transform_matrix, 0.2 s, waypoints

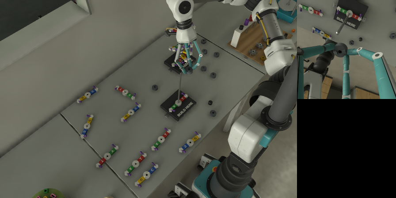R 403 -101 1069, -30 3 -95, -12 -99 0, 20, tips 0 -37 200, 5 3 200, -6 3 199. Base. Camera -15 508 1936, 42 -35 -84, -70 -71 -6
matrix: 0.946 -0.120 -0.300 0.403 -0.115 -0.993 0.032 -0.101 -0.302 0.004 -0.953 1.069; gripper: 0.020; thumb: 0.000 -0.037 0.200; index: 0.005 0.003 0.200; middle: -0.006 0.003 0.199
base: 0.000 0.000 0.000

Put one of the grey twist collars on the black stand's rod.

matrix: 0.947 -0.120 -0.299 0.411 -0.115 -0.993 0.035 -0.082 -0.301 0.001 -0.954 1.073; gripper: 0.006; thumb: 0.000 -0.029 0.199; index: 0.003 -0.002 0.199; middle: -0.004 -0.002 0.198
